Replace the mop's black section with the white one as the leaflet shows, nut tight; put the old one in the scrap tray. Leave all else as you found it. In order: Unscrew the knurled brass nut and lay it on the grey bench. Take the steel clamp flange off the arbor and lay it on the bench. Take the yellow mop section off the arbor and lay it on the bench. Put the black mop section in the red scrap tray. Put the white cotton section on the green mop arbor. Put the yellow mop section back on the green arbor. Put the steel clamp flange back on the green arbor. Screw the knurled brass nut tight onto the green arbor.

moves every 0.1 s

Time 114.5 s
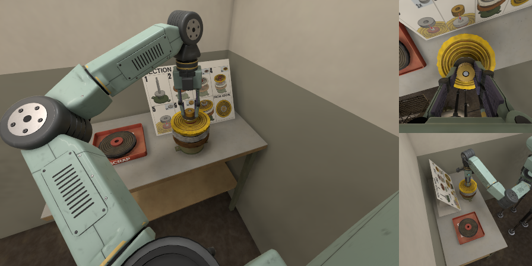C542 R489575367500600500600500493035e428545307

R500502500500558500500e500501500
R500502500500557500500e500498499
R500502500500557500500
R500502500500559500500e500500500
R501502500500558500500e500501501
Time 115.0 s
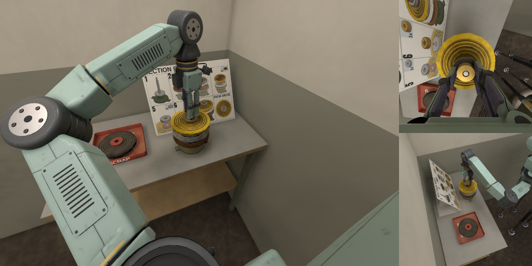C542 R489575367500600500546500411035e428545307

R501502500500557500500e500496498
R501502500500557500500
R501502500500557501500e500501500
R500502500500557501500e500500500
R501502499500558500500e500497498
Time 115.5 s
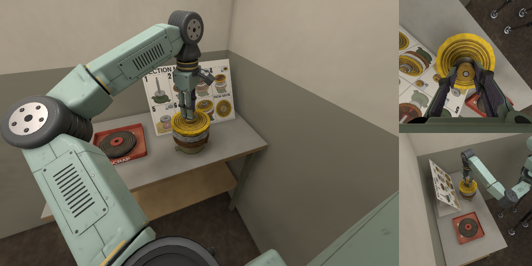C542 R489575367500600500458500409035e428545307

R500502499500557500500e499500499
R500502499500558500500e500502501
R500502499500557500500e499501500
R500502499500558500500e499502500
R500502499500557500500e500499499
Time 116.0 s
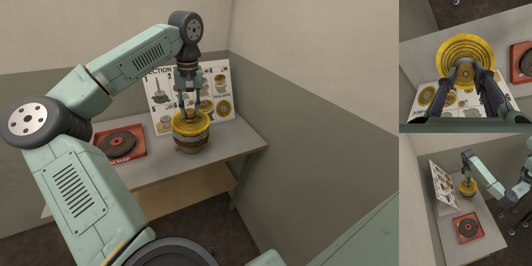C542 R489575367500600500400500500035e428545307

R500502499500556500500
R500502499500553500500
R500502499500534500500
R500502500500514500500
hold
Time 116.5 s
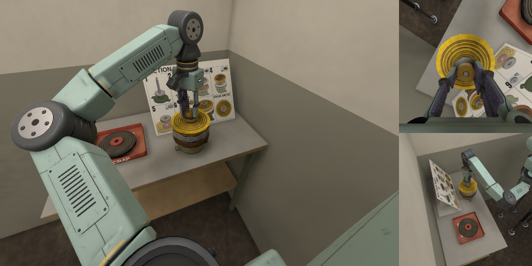C542 R489575367500600500417500556035e428548309

hold
R500503500500498500515
R500503500500492500508
R500502500499474500500e500489495
R500499499500455500500
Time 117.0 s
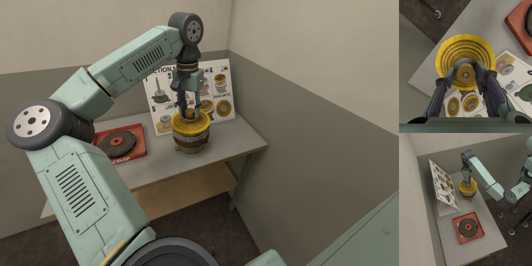C542 R489576367500600500406500535044e428547308

R500499500500445500500
R500500500500443500500
R500499501500443500500
R500499500500443500500
R500499500500443500500e502490494
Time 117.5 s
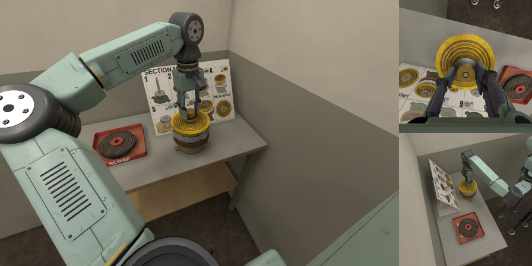C542 R489576367500600500421500439044e429537303

R500500500500443500500e500497497
R500500500500443500500e499502500
R500500500500444500500e500499499
R500500500500444500500e500500500
R500500500500442500500e499502501
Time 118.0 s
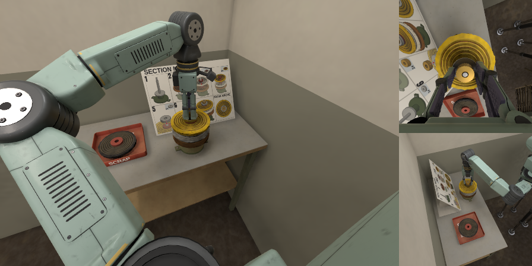C542 R489576367500600500512500401044e429536303

R500500500501443500500e499501500
R500500500500444500500e500500500
R500499500500444500500e501498499
R500500500500444500500e500500500
R500500500500444500500e500499499
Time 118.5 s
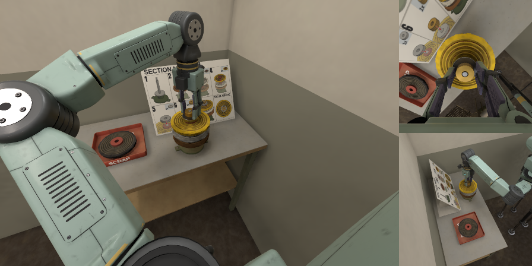C542 R489576367500600500586500449044e429536303

R500500500500443500500e499503502
R500500500500442500500e500498499
R500500500500444500500e500501500
R500499500500444500500e501497498
R500500500500443500500e500501501
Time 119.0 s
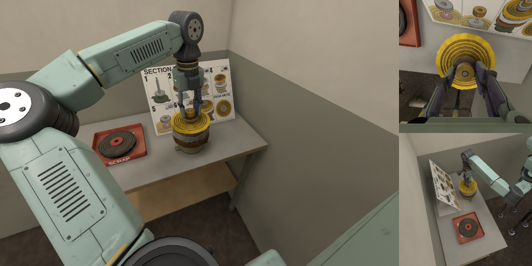C542 R489575367500600500583500556044e429536302

R500500500500443500500e500499500
R500500500500444500500e499503501
R500499500500444500500e500499499
R500500500500443500500e500500500
R500500500500443500500
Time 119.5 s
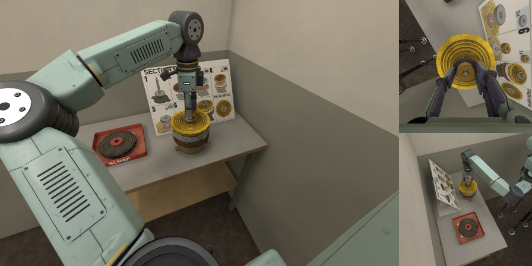C542 R489575367500600500505500600044e429536302

R500500500500448500500e504487493
R500499500500466500500
hold
hold
hold
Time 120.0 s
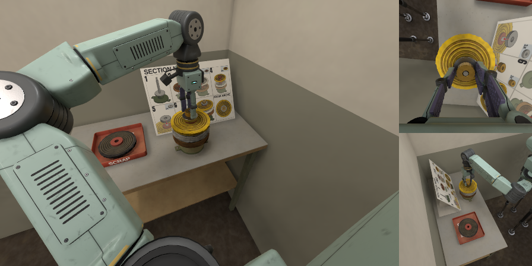C542 R489575367500600500456500590044e431532300

R500500500500503500488
R500500500500508500500
R500500500500526500500
R500500500500545500500
R499500500500555500500
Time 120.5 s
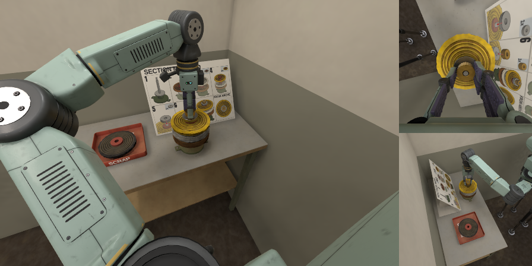C542 R489575367500600500501500600036e430535302

R499500500500557500500e496522512
R499501501500556500494
R500501501500557500500
R500501501500558500500e500510506
R500501501500558500500e500505503
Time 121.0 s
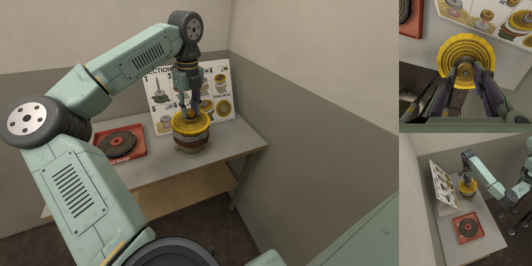C542 R489575367500600500586500551035e428544307

R500501501500558500500e500499500
R500501501500557500500e500499500
R500501501500557500500e500502501
R501501501500558500500e501499500
R501501501500557500500e501500501
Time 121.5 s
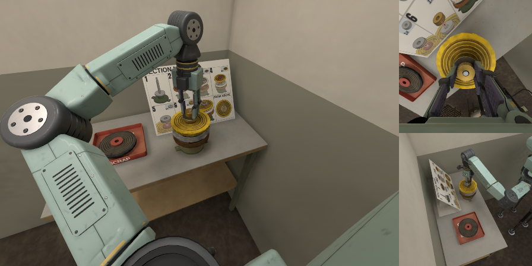C542 R489575367500600500588500452035e428545307

R501501501500557500500e501498500
R501501501500556500500
R501501501500558500500e500500500
R501500500500557500500e500500500
R502501500500558500500e500495497
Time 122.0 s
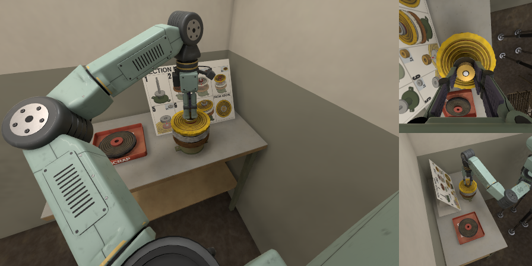C542 R489575367500600500506500400035e428545308

R502501500500557500500
R502501500500558500500e500500500
R501501500500558500500e500500500
R501501499500558500500e500496498
R501501499500558500500e500499500
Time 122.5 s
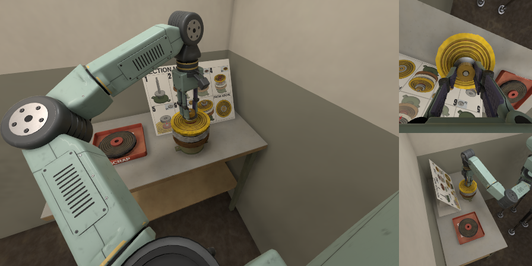C542 R489576367500600500417500444035e428545307

R501501499499558500500e500502501
R501501499499556500500e500500500
R501501499500558500500
R500501499500557500500
R500500499500553500500e500502501
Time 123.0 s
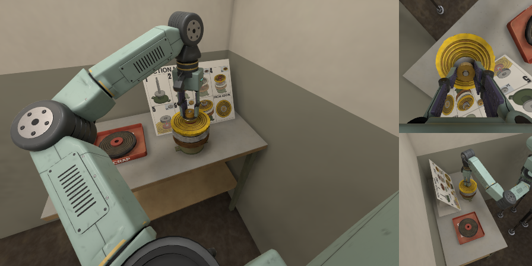C542 R489576367500600500405500532035e428548309

R500500499500535500500e500493496
hold
hold
hold
R500500500500498500515
R500500500500492500508
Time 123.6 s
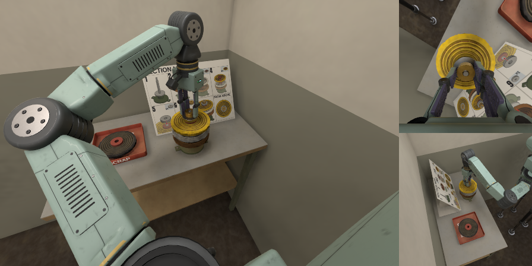C542 R489576367500600500419500559035e428546308

R500500500500473500500
R500500500500454500500
R500500499500446500500
R499500500500443500500e503479489
R499500500500443500500
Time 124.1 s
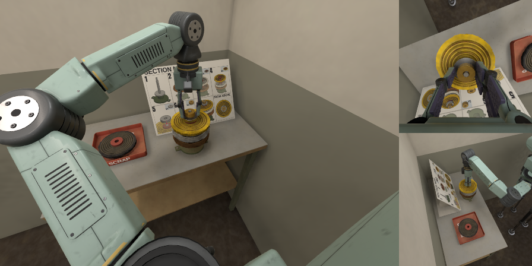C542 R489576367500600500401500487044e429539304

R500500500500442500500e502490495
R500500500500442500500e500498499
R500500500500443499500e499503501
R500500500500444499500e500499499
R500500500500444500500e500500500
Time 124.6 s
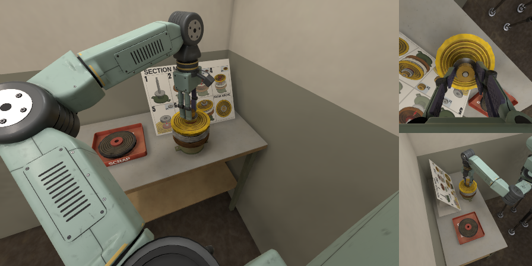C542 R489576367500600500460500408044e429536303

R500500500500443500500e500502502
R500500500500443500500e500501500
R500500500500443500500e500500500
R500500500500444500500e500499499
R500500500500444500500e499503502
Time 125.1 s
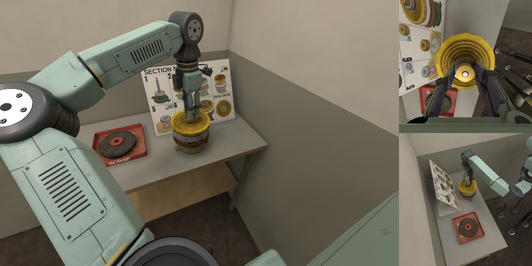C542 R489576367500600500559500419044e429536303

R500500500500444500500e500499499
R500500500500443500500e500501501
R500500500500443500500e501497498
R500500500500443500500e500500500
R500500500500442500500e500499500
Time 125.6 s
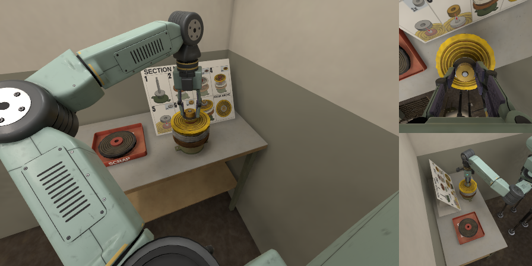C542 R489576367500600500600500508044e429536302

R500500500500442500500e500502502
R500500500500443500500e501499500
R500500500500443500500e500500500
R500500500500443500500e500501501
R500500500500444500500e500501501
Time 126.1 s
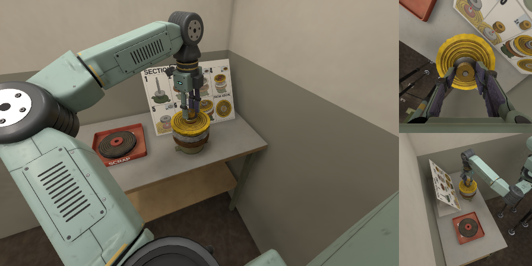C542 R489576367500600500554500584044e429536303

R500500500500442500500
R500500500500442500500e501495498
R500500499500447500500e501497498
R500500500500465500500
R499500500500486500500
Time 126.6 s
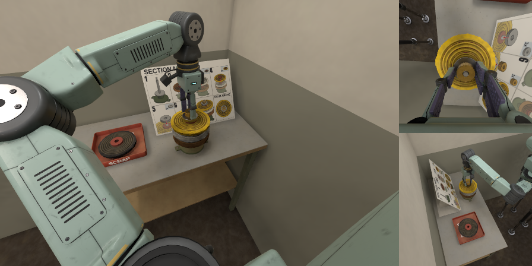C542 R489576367500600500457500590044e430534301

hold
hold
R500500500500503500488
R501500500500509500500
R501500500500527500500
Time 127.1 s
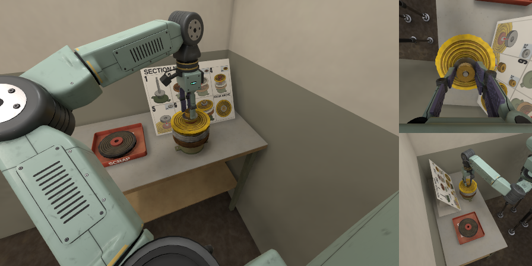C542 R489575367500600500459500591040e430534301

R500500500500545500500
R500500500500555500500e496521512
R500500500500557500500
R500500500500558500495
R500500500500557500500
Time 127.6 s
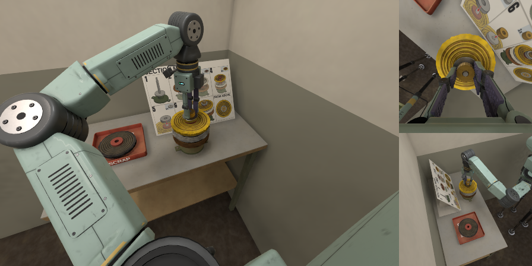C542 R489576367500600500549500587035e428543306

R499500500500557500500e500506503
R500500500500557500500e501500501
R500500501500557500500e501497499
R500500501500556500500e501499501
R500500500500557501500e501497499
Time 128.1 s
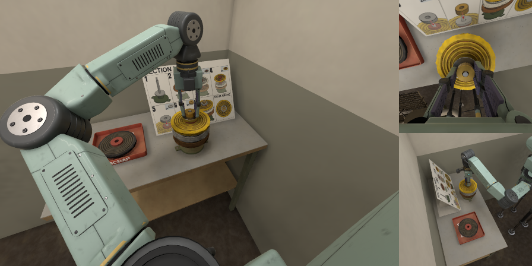C542 R489576367500600500600500503035e428545307

R500500500500557500500
R500500501500557500500e500499500
R500500501500558500500
R500500501500557500500e500496498
R500500501500558500500
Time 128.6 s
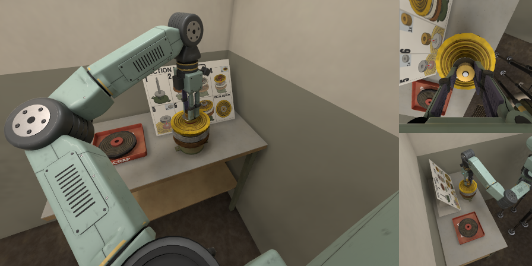C542 R489576367500600500553500415035e428545308

R500500501500557500500e500499499
R500500501500557500500e500499499
R501500501500558500500e500497498
R501500501500557500500e500499499
R501500501500558500500e500502501
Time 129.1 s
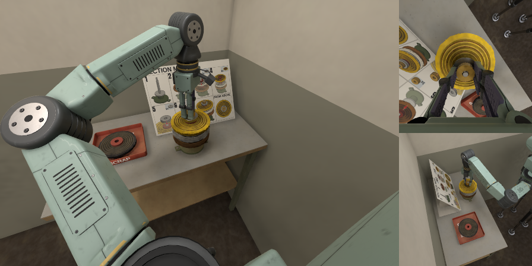C542 R489576367500600500465500406035e428545307

R501500500500558500500e500500500
R501500500500558500500e500500500
R501500500500559500500e500497498
R501500500500559500500
R501500500500558500500e500499499
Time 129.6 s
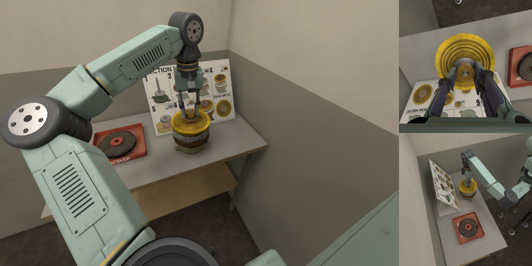C542 R489576367500600500402500483035e428546308

R501500500500557500500e500500500
R501500500500553500500
R501500500500535500500
hold
hold
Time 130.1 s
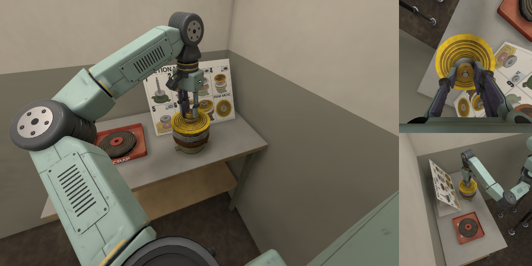C542 R489576367500600500420500560035e428548309

hold
R501500500500498500515
R501500500500492500509
R500500500500473500500
R499500500500454500500
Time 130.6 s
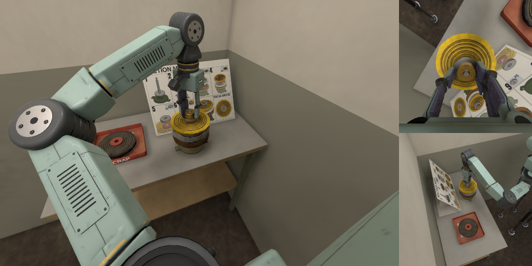C542 R489576367500600500416500554044e428546308

R499500500500444500500
R500500500500442500500e501479488
R500499500501443500500
R500499500501443500500
R500500500500444499500e500495496
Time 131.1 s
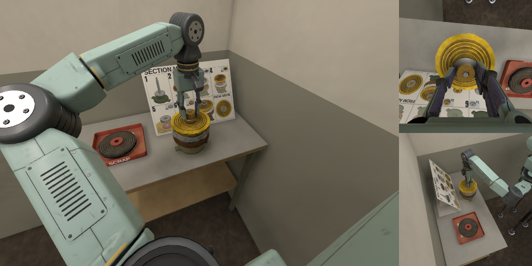C542 R489576367499600500414499449044e429536303

R500500500500443499500e500499499
R500500500500442500500e499502500
R500500500500442500500e499503501
R500500500500442500500e499501500
R500500500500443500500e500500500
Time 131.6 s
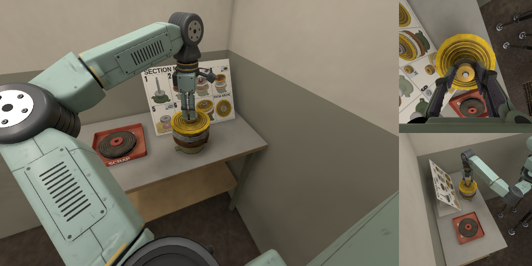C542 R489576367500600500489500401044e429537303

R500500500500444500500e500498499
R500500500500444500500e500500500
R500500500500442500500e500498499
R500500500500443500500e499503501
R500500500500442500500e500499499
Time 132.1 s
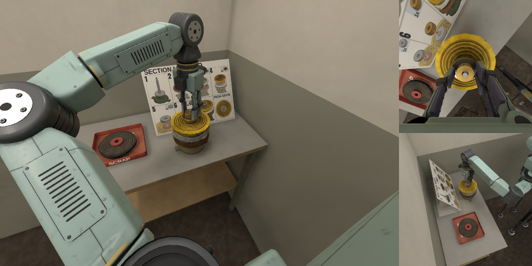C542 R489576367500600500580500440044e429537303

R500500500500444500500e500501500
R500500500500443500500e501497498
R500500500500443500500e500500500
R499500500500442500500e500500500
R500500500500442500500e499503502
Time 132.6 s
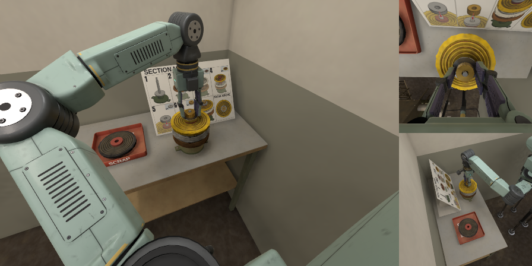C542 R489576367500600500589500546044e429536303

R500500500500442500500e500499500
R500500500500443500500e500499500
R500500499500442500500e500502501
R500500500500443500500e500502501
R500500500500443500500
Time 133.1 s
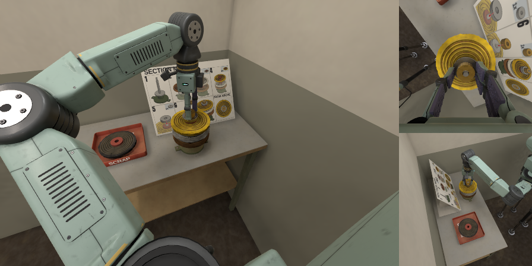C542 R489576367500600500506500600044e429537303

R500500500500447500500
R500500500500465500500
R500500500500486500500
hold
hold
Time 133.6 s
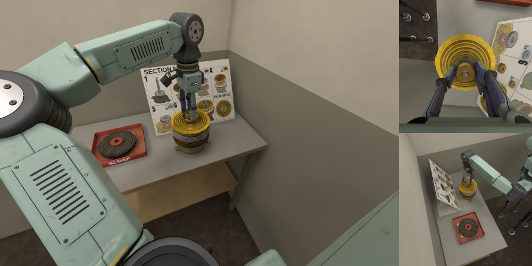C542 R489576367500600500456500590044e431531300

R500500500500503500488
R500500500500509500500
R500500500500527500500
R500500500500545500500e495519510
R500500500500555500500
